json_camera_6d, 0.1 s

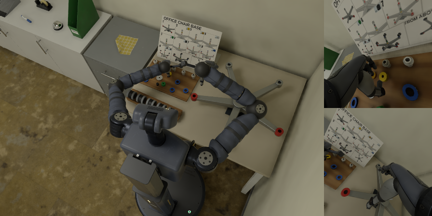R 239 -179 1447, 11 46 88, 43 -82 38, 96, tips 15 -12 123, 21 106 124, 4 106 125, -13 107 122, -28 104 102. L 46 -248 1817, 11 46 88, 4 88 -47, 24, tips 16 -20 106, 16 -74 107, 6 -44 74, -10 -40 66, -22 -39 60. Base. Camera 2300, -11 -46 -88
{"right": {"position": [0.239, -0.179, 1.447], "rotation": [-0.898, -0.336, 0.285, 0.428, -0.821, 0.378], "gripper": 0.096, "thumb": [0.015, -0.012, 0.123], "index": [0.021, 0.106, 0.124], "middle": [0.004, 0.106, 0.125], "ring": [-0.013, 0.107, 0.122], "little": [-0.028, 0.104, 0.102]}, "left": {"position": [0.046, -0.248, 1.817], "rotation": [0.994, -0.085, -0.075, 0.040, 0.882, -0.469], "gripper": 0.024, "thumb": [0.016, -0.020, 0.106], "index": [0.016, -0.074, 0.107], "middle": [0.006, -0.044, 0.074], "ring": [-0.010, -0.040, 0.066], "little": [-0.022, -0.039, 0.060]}, "base": [0.000, 0.000, 0.000]}

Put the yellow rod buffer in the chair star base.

{"right": {"position": [0.239, -0.179, 1.446], "rotation": [-0.898, -0.336, 0.284, 0.427, -0.821, 0.378], "gripper": 0.096, "thumb": [0.015, -0.012, 0.123], "index": [0.021, 0.106, 0.124], "middle": [0.004, 0.106, 0.125], "ring": [-0.013, 0.107, 0.122], "little": [-0.028, 0.104, 0.102]}, "left": {"position": [0.048, -0.239, 1.836], "rotation": [0.993, -0.093, -0.072, 0.049, 0.882, -0.469], "gripper": 0.024, "thumb": [0.016, -0.020, 0.106], "index": [0.016, -0.074, 0.107], "middle": [0.006, -0.043, 0.074], "ring": [-0.010, -0.040, 0.066], "little": [-0.021, -0.039, 0.060]}, "base": [0.000, 0.000, 0.000]}
